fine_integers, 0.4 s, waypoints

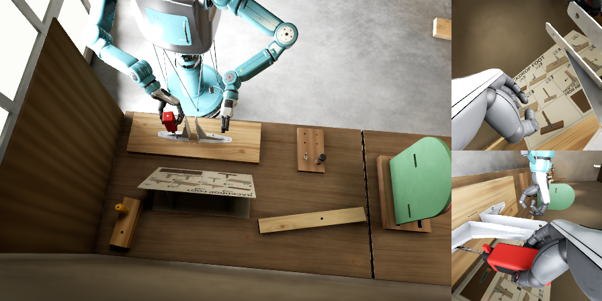R 596 164 209, 69 15 -71, -17 98 4, 36, tips 13 18 125, 21 68 124, 4 70 124. L 561 371 148, 71 7 -70, -68 -18 -71, 5, tips 18 -33 106, 18 -62 107, 6 -44 74. Base. Camera 1030 502 1294, -32 -8 -94, -26 97 1
59551,16426,20866,-1852,23544,1285,3624,1253,1786,12465,2128,6786,12446,383,7035,12399,56073,37090,14769,-19313,15605,-7488,491,1777,-3274,10646,1789,-6176,10748,610,-4353,7397,0,0,0

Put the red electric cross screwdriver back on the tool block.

59632,16346,20761,-1619,23628,1147,2082,2598,5386,11314,2037,5010,11936,437,5914,12084,56087,37093,14713,-19316,15608,-7486,535,1779,-3267,10647,1718,-6163,10737,572,-4380,7371,-3,19,-1
